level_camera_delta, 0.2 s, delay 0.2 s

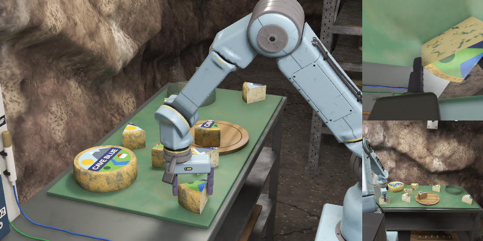R -14 676 1115, 1 100 0, 100 -1 3, 72. Camera 733, 0 40 91, 100 1 0

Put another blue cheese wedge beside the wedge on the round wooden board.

R501503501
